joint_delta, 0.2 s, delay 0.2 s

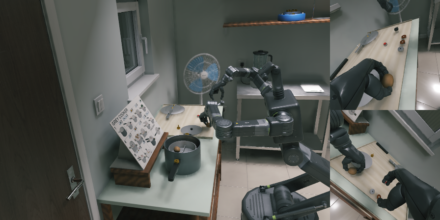R joints 142 67 -100 121 90 -80 48, 462 -257 202, 0 0 -100, 99 13 0, 46, tips 15 16 124, 24 77 125, 6 77 125, -10 40 66, -21 39 60. L joints 100 16 -84 92 79 -59 32, 515 -108 54, -13 -11 -99, -65 76 0, 35, tips 15 -20 124, 24 -72 126, 6 -69 125, -10 -41 57, -21 -41 52. Torso joints 155. Base. Camera 348 1667 911, 25 -89 -38, -97 -24 -7

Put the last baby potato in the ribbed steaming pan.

R498501499500499501499500t500500500i500500500m500500500r500500500l500500500 L520636533544597470388485t502487498i499508499m500504499r499499499l500499499 B500500500
